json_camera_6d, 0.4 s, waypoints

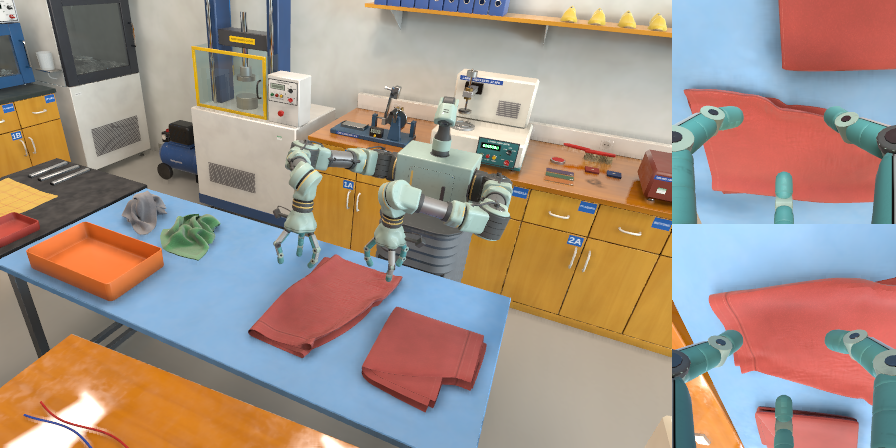R -114 100 1355, -12 94 31, 88 -3 46, 82, tips 0 -49 146, 43 25 147, -42 24 147. L 148 128 1366, -6 87 50, 6 50 -86, 81, tips 0 48 146, 42 -25 146, -42 -25 146. Base. Camera 940, 5 -87 -50
{"right": {"position": [-0.114, 0.100, 1.355], "rotation": [-0.449, -0.331, 0.830, 0.885, -0.035, 0.465], "gripper": 0.082, "thumb": [0.000, -0.049, 0.146], "index": [0.043, 0.025, 0.147], "middle": [-0.042, 0.024, 0.147]}, "left": {"position": [0.148, 0.128, 1.366], "rotation": [0.996, 0.016, 0.083, 0.064, 0.500, -0.863], "gripper": 0.081, "thumb": [0.000, 0.048, 0.146], "index": [0.042, -0.025, 0.146], "middle": [-0.042, -0.025, 0.146]}, "base": [0.000, 0.000, 0.000]}

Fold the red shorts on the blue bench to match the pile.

{"right": {"position": [-0.135, 0.071, 1.397], "rotation": [-0.483, -0.384, 0.787, 0.868, -0.092, 0.488], "gripper": 0.081, "thumb": [0.000, -0.050, 0.146], "index": [0.042, 0.025, 0.147], "middle": [-0.042, 0.024, 0.146]}, "left": {"position": [0.142, 0.129, 1.350], "rotation": [0.996, 0.017, 0.084, 0.064, 0.498, -0.865], "gripper": 0.082, "thumb": [0.000, 0.048, 0.146], "index": [0.043, -0.025, 0.147], "middle": [-0.043, -0.025, 0.147]}, "base": [0.000, 0.000, 0.000]}
